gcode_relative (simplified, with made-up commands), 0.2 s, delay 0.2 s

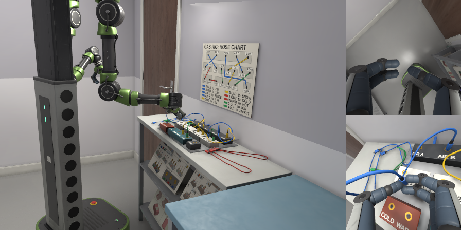R 463 -350 934, 72 19 -67, 5 -97 -23, 0, tips 0 -9 130, 12 12 131, -12 3 129. L 359 340 1059, 11 31 -94, 48 -85 -23, 16, tips 0 17 130, 12 -16 131, -12 -16 131. Base. Camera -721 -1387 1334, 72 65 -24, 68 -73 3

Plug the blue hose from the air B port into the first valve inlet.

T2 G91 G1 X0.0 Y0.0 Z0.0 A0.0 B0.0 C0.0 S15.4
